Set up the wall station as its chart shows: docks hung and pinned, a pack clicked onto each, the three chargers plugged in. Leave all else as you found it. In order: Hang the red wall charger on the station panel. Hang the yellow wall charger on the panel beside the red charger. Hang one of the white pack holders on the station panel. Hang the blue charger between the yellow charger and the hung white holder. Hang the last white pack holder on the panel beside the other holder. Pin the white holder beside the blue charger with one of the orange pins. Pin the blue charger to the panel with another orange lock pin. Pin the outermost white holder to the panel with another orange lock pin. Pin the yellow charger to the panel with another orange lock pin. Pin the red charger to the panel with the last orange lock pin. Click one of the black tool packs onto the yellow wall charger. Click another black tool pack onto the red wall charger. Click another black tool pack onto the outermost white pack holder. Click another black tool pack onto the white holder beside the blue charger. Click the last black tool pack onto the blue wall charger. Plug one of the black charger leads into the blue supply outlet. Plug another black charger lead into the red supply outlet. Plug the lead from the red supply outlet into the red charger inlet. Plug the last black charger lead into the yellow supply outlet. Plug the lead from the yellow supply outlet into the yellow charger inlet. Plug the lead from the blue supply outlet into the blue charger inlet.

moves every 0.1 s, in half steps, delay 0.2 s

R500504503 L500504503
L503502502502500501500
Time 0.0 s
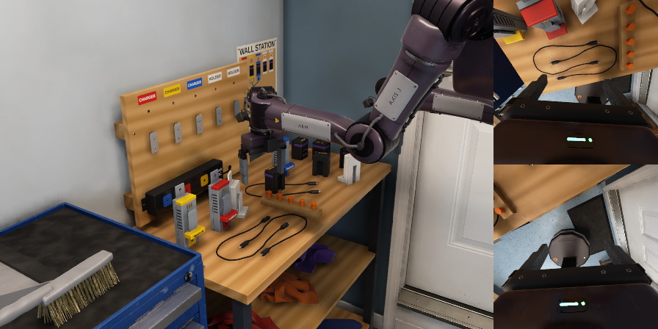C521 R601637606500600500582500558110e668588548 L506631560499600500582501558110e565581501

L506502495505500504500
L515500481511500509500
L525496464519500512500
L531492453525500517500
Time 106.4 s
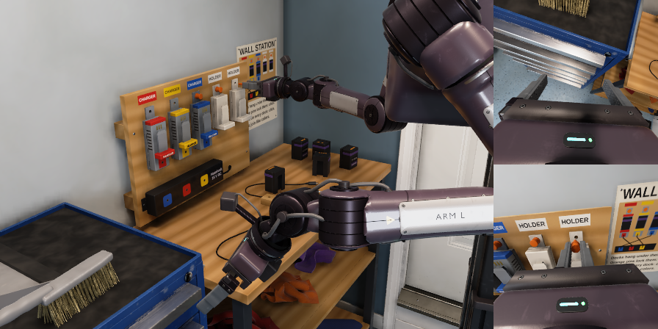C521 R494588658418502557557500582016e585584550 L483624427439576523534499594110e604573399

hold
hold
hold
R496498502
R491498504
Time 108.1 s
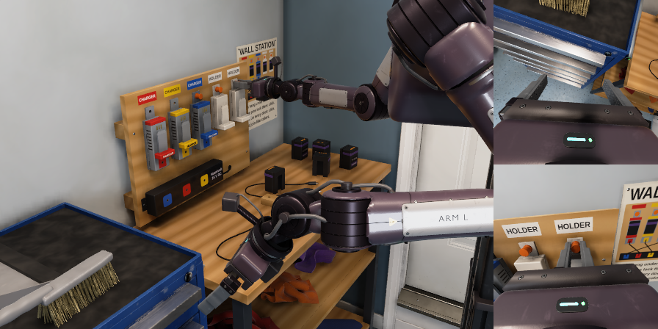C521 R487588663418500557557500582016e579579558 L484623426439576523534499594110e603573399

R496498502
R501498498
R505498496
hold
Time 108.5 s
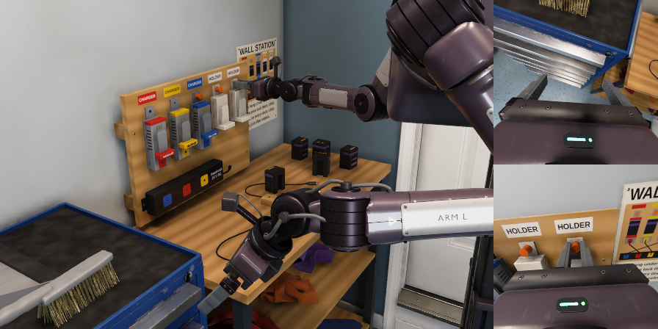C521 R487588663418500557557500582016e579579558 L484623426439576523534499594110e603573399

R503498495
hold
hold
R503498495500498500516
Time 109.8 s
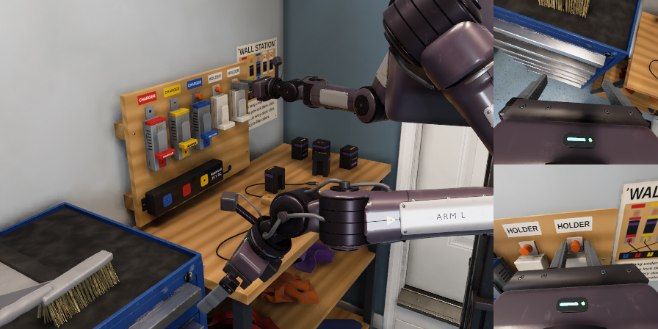C521 R487588663418500557557500582032e580580557 L483624427439576523534499594110e604573399

R548516454497496489500
R543532451493494480500
R531544451491490472500e535512476
R527550453491490467500
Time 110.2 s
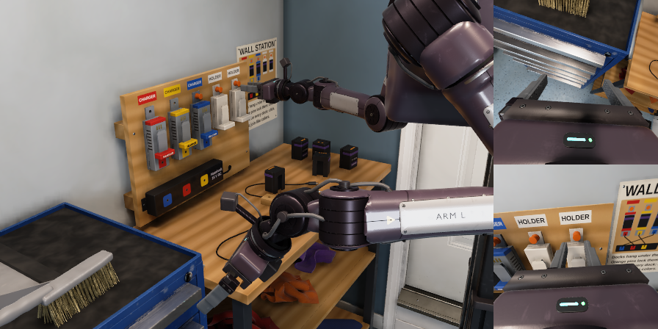C521 R496591656417505556556499583032e587585550 L483623427439576523534499594110e604573399

R527554451491490467500
R528554449490488466500
R529552450490488466500
R531552451490490466500
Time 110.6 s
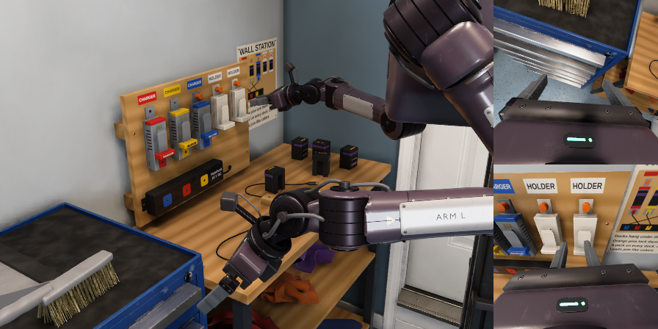C521 R502602646417528549548492587032e595587545 L483624427439576523534499594110e603573399

R531552451489490468500
R531552451489488468500
R532552449490488466500
R532552449490490466500
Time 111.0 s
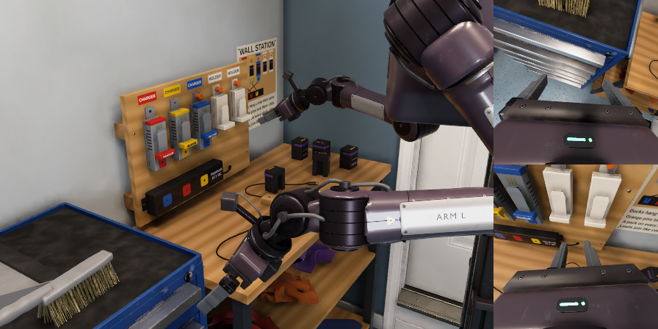C521 R509614635424552539539488592032e602587544 L483623427439576523534499594110e603573399

R534550450490490466500e508500502
R534550450490488466500e502500504
R532550449490488466500
R534550450490490466500
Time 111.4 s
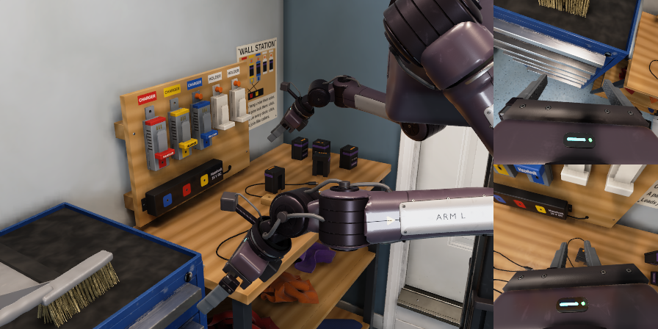C521 R516626624438573528528487595032e606587545 L483624427439576523534499594110e603573399

R535550449490490466500
R537548450490490466500
R536546451490490466500
R534546450489490468500
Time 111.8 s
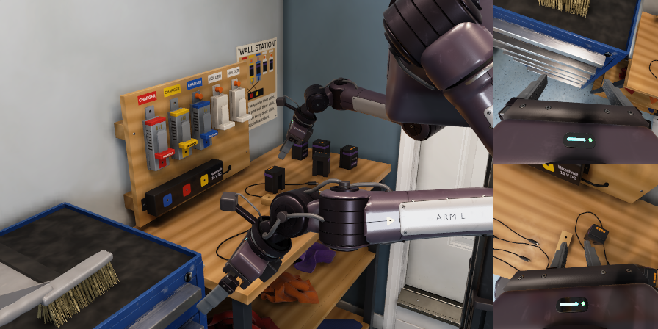C521 R523637614457588517517489598032e607587545 L483624427439576523534499594110e603573399

R534546450489488468500
R534542455490490469500
R529536459491492472500
R525530466493494477500
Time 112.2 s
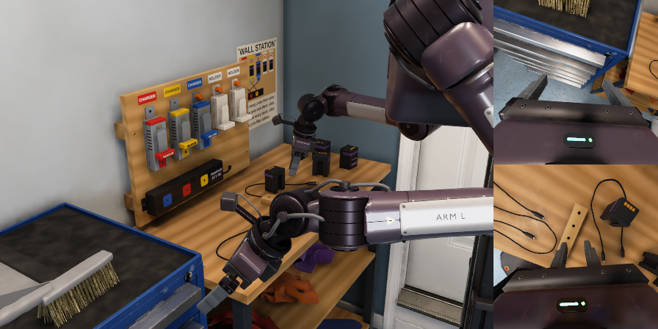C521 R531648603479598507506494600032e604587546 L483624427439576523534499594110e603573399

R520522474494494483500
R515516483495496488500
R509508489497498494500
R504502493
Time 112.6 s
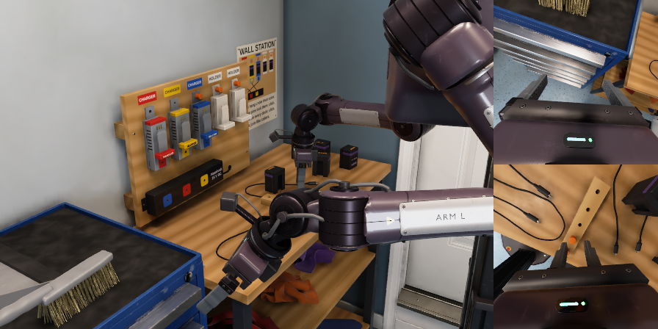C521 R536655596497600501500499600032e600587545 L483624427439576523534499594110e603573399

R502500497501500498500
hold
hold
R503512499
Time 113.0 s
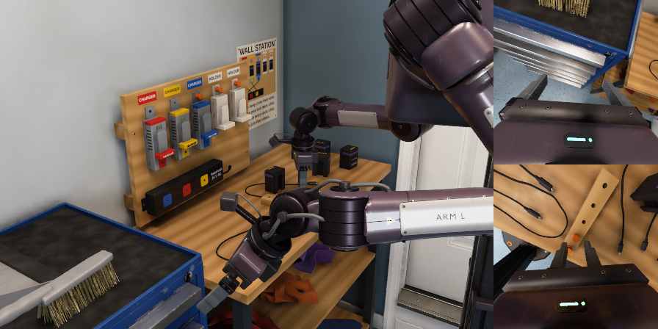C521 R537656594500600500499500600032e600587545 L483624427439576523534499594110e603573399

R503528499
R502540501
R501546498499500502500
R503538499
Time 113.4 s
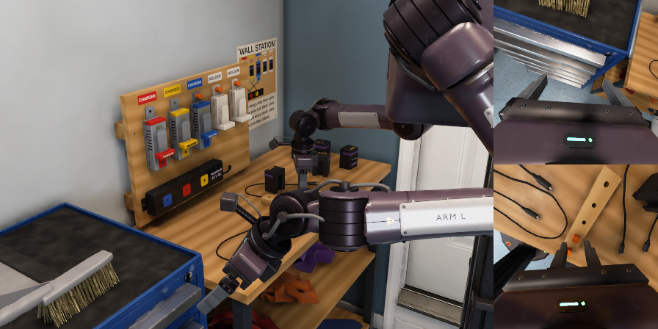C521 R537660594500600500499500600032e601587547 L483624427439576523534499594110e603573399

R503524499
R501510498
R501502498
hold
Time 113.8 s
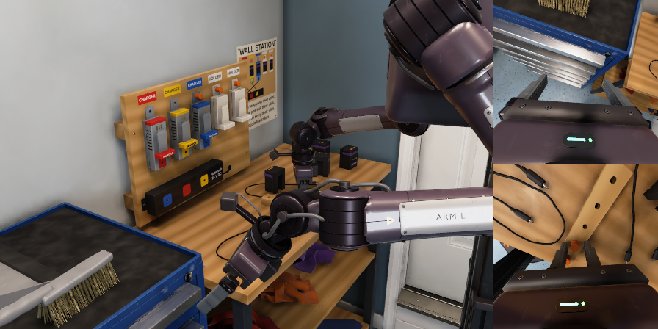C521 R537668595500600500499500600032e603585551 L483624427439576523534499594110e603573399

R501498498500500500468
hold
hold
hold
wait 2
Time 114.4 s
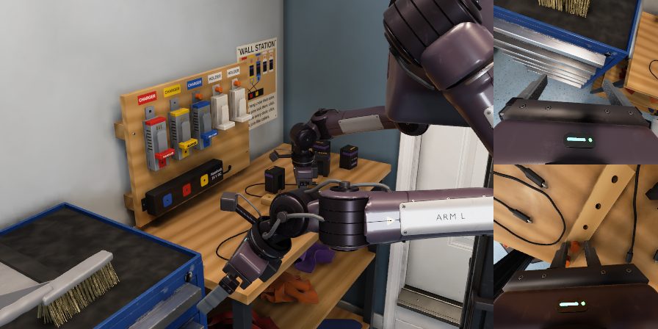C521 R537668595500600500499500600030e603585551 L483624427439576523534499594110e603573399

hold
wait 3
R501494498
R501488498
R501480498
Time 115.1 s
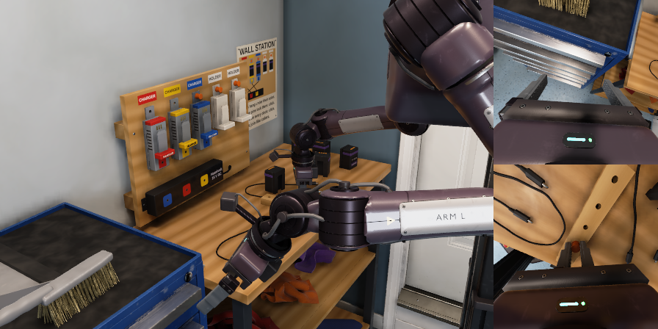C521 R537668595500600500499500600016e603585551 L483624427439576523534499594110e603573399

R501472498
R499458497
R497444498501500503500
R478436499505504512500
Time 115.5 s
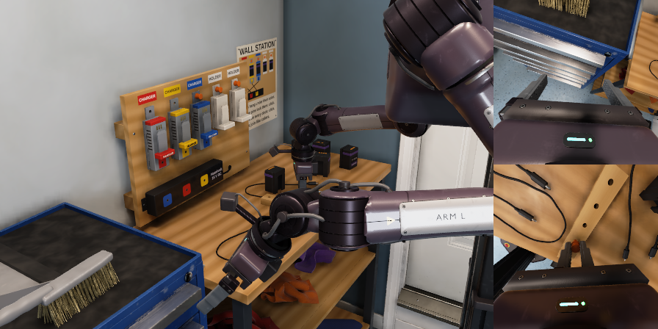C521 R537663594500600500499500600016e603586550 L483624427439576523534499594110e603573399

R456434500508508521500
R442434501509510528500
R434434498509510533500
R433434500510510534500
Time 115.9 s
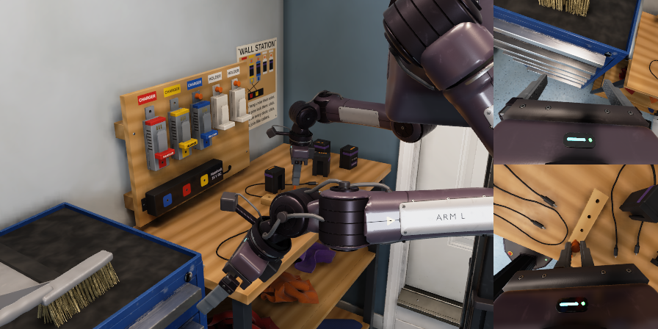C521 R530649595488599504503496600016e600588544 L483624427439576523534499594110e603573399

R430432501512510535500
R430430501511510537500
R433432500509510536500
R434432501510510534500
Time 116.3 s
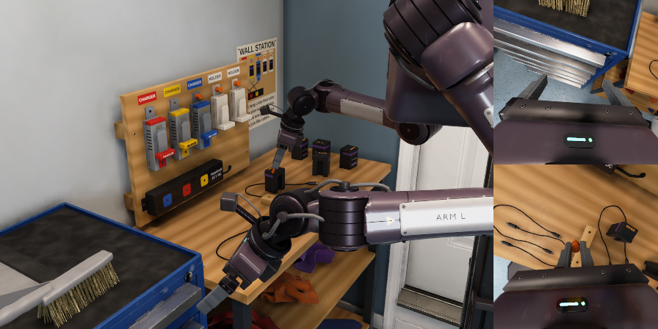C521 R514635595464592514513490599016e603588541 L483624427439576523534499594110e603573399

R434430501512510535500
R434428501512510535500
R434428501510510534500
R434428501509512536500
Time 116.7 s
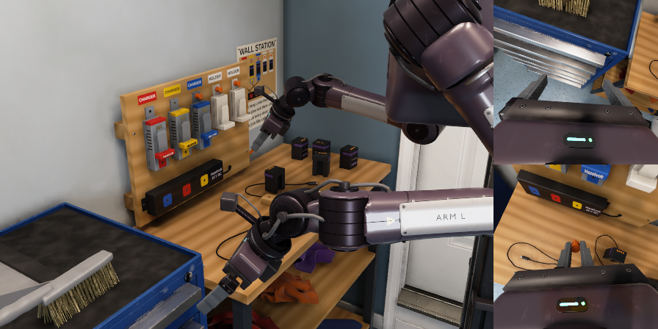C521 R499620595443579524524488596016e606588542 L483624427439576523534499594110e603573399

R434428501511512537500
R437428500512510535500
R437428500512510535500
R437430500512512535500
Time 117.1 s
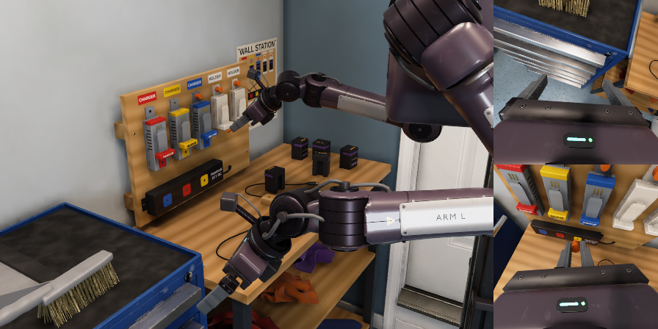C521 R484604596427559535535488593016e607587544 L483624427439576523534499594110e603573399

R439436501510512534500
R437448500510510534500
R438466499512510535500
R440484500512512535500
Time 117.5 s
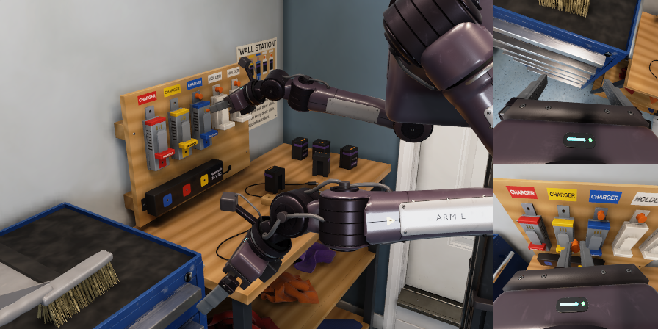C521 R470590596418536545545492589016e601587545 L483624426439576523534499594110e603573399

R444496500510510534500
R452504499509508528500
R462508498507508523500
R476504497504506516500
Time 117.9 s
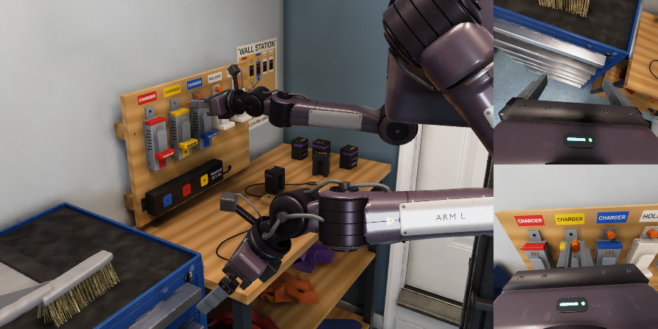C521 R456587597416511554554497584016e590588541 L483624426439576523534499594110e604573399

R488502497502502508500
R496500500501500503500
hold
hold
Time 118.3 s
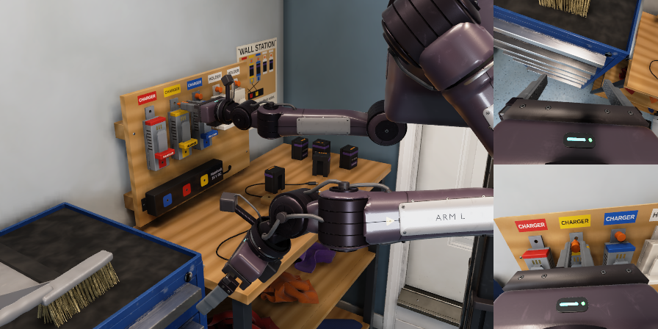C521 R451588596418500557557500582016e582587539 L483624426439576523534499594110e604573399

hold
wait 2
R502500501
hold
hold
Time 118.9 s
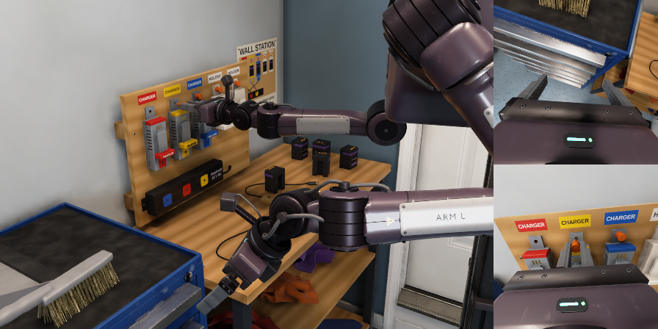C521 R451588596417500556556500583016e582587539 L483624426439576523534499594110e604573399

hold
R500498504
R493498508
R488498512
R486498512499502502500
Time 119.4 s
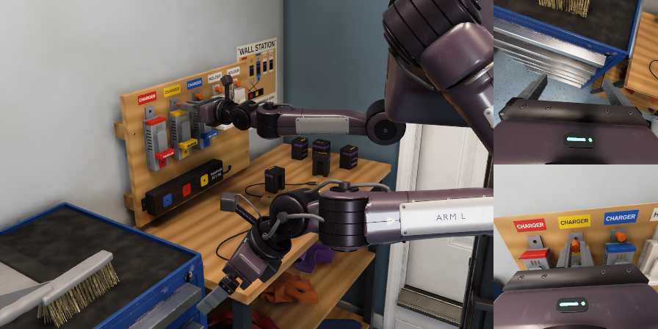C521 R450588597418500557557500582016e582587539 L483624426439576523534499594110e604573399

R484498511
R484498511
R482498515
R478498517
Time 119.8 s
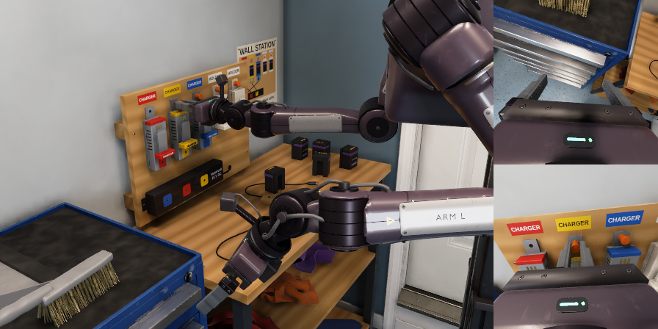C521 R447588600418500557557501582016e577585540 L483624426439576523534499594110e604573399

R479498516
R479498516
R486498512
hold
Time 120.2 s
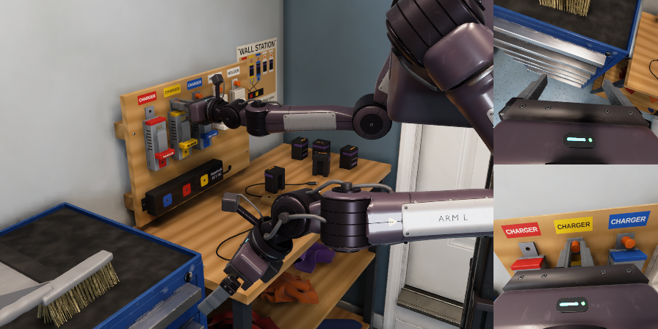C521 R444588602418500557557501582016e573584541 L484623426439576523534499594110e603573399

hold
R492498509
R497498505
R502498501
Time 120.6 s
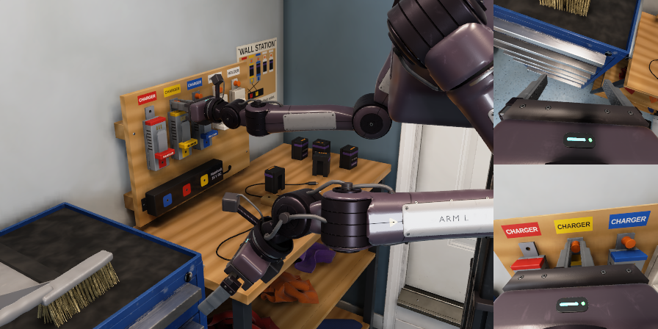C521 R444588602418500557557501582016e573583541 L484623426439576523534499594110e603573399

R506498497
R506498497
R506498497
hold
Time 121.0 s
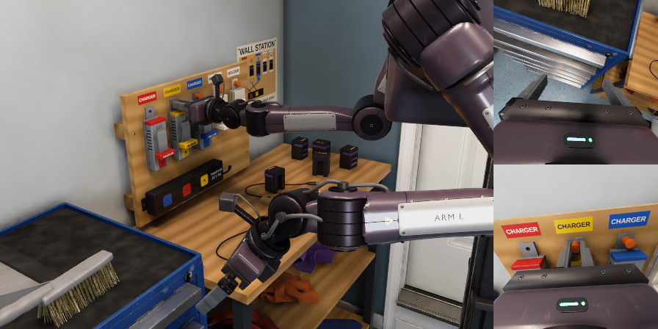C521 R444588602418500557557501582016e574584541 L483624427439576523534499594110e603573399

hold
R506498497500500500516
hold
hold
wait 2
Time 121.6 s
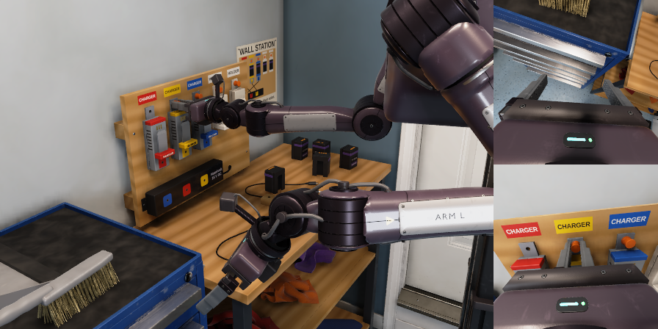C521 R444588602418500557557501582016e574584541 L483624426439576523534499594110e604573399

hold
hold
hold
hold
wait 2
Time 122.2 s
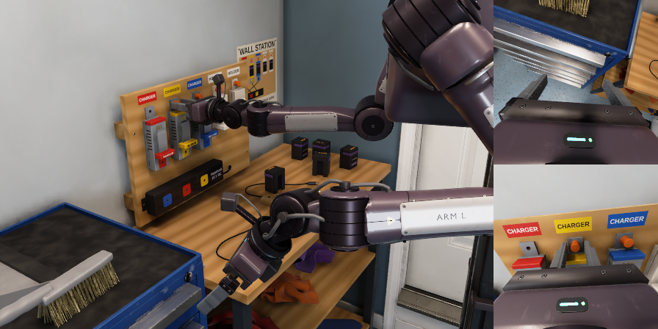C521 R445588601418500557557501582032e575584541 L484623426439576523534499594110e604573399

hold
R518498490
R534498478
R551506472498498496500
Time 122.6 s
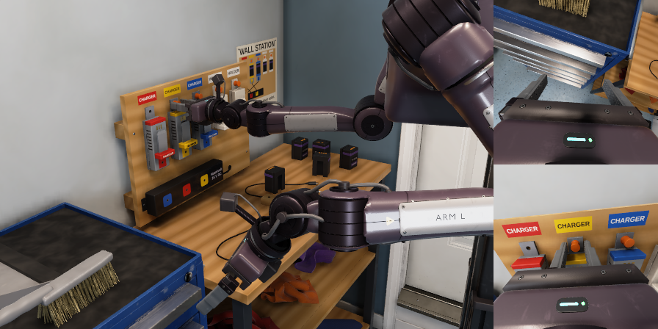C521 R445588601418500557557501582032e575584541 L483624426439576523534499594110e604573399

R562516474497496489500
R566532483494494478500
R565546492491490472500
R568552496490490469500
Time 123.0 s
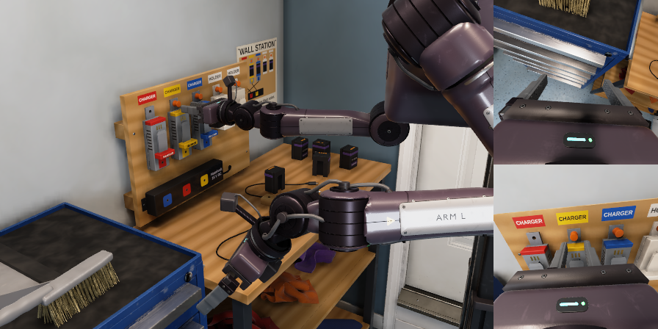C521 R455590596417505556556499583032e586588538 L483624426439576523534499594110e604573399

R567554497491490467500
R568554496490488466500
R568552496489490468500
R569552494489490468500
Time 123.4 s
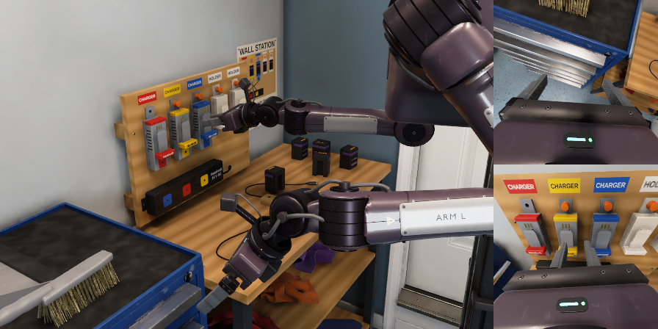C521 R469602594417528549549493587032e601588541 L483624427439576523534499594110e603573399

R570554495490488466500
R570552495490488466500
R570552495490490466500
R571552493490490466500
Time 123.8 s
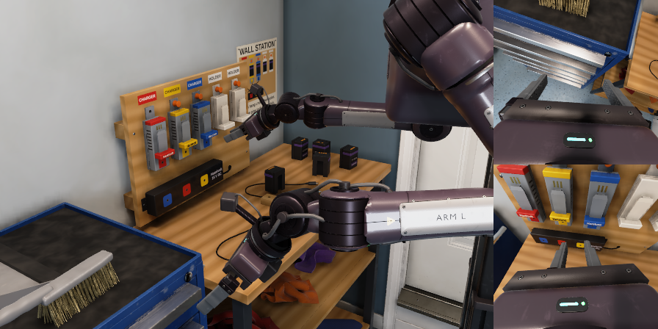C521 R484614593424552539539489591032e612586544 L483624426439576523534499594110e603573399

R571552493490488466500
R571552493490488466500
R573552494490490466500
R573552494490490466500
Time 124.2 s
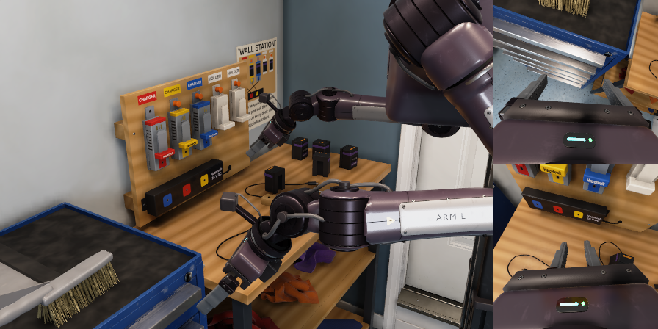C521 R500626592437573528528487595032e618585545 L483624427439576523534499594110e603573399

R573550494487490467500
R571550493487490467500
R572550491490488466500
R574548492490488466500
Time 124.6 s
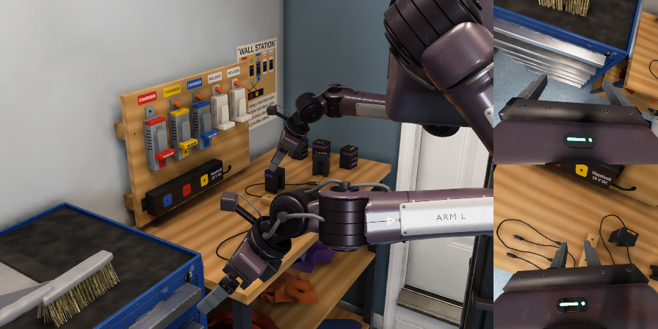C521 R516637591456588518517489598032e618585545 L483624427439576523534499594110e603573399

R573546494490490466500
R566544495490492469500
R560540493491492472500
R550530494493492477500
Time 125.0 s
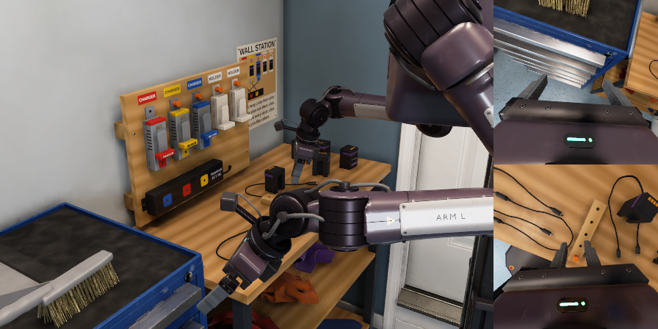C521 R532648590479597508507494600032e615585547 L483624427439576523534499594110e603573399

R540522495494494483500
R525514496495496488500
R515508497498498492500
R508504498
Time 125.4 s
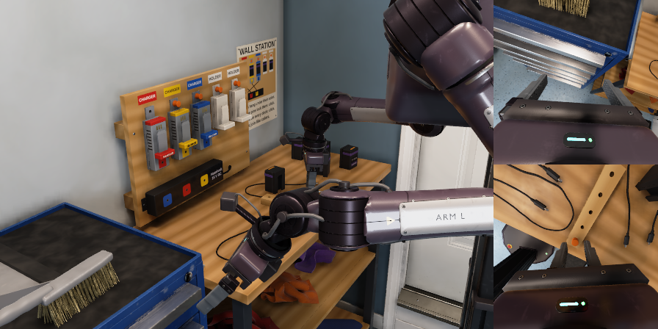C521 R543655589496600501500499600032e612585548 L483624427439576523534499594110e603573399

hold
hold
hold
hold
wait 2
